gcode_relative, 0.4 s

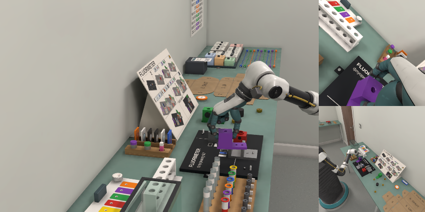R 455 -382 104, 0 0 -100, 94 -34 0, 38, tips 15 18 124, 23 71 125, 6 71 125, -10 43 56, -22 41 51. Base. Camera 956 826 670, -22 -92 -34, -97 24 -3

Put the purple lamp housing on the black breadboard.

G91 G1 X0.0 Y2.0 Z0.8 A0.0 B0.0 C0.0 S23.2
M100 (base) 0.2 -0.3 0.0
